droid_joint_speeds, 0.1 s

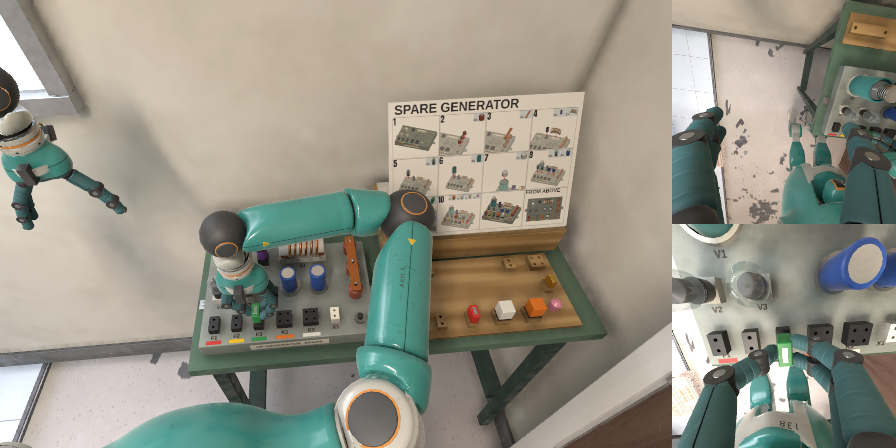R joints 119 53 -66 123 -76 97 13, 378 -63 913, 0 -5 -100, -8 -100 5, 9, tips 0 -13 144, 12 14 146, -12 14 146. L joints 147 71 -84 85 -62 109 -40, 507 215 1110, 0 0 -100, 0 -100 0, 126, tips 0 75 145, 12 -74 147, -12 -74 147. Torso joints 361. Base. Camera -43 -159 1621, 65 -10 -75, -17 -99 -1

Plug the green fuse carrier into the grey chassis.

[-0.05, 0.00, -0.03, 0.02, -0.06, -0.03, 0.00, 1.00, 0.000, 0.000, 0.000, 0.000, 0.000, 0.000, 0.000, 0.000, 0.000, 0.00, -0.01, 0.00, -0.01, 0.00, 0.00, 0.00, 0.00, 0.000, 0.000, 0.000, 0.000, 0.000, 0.000, 0.000, 0.000, 0.000, 0.000, 0.000, 0.000, 0.00]
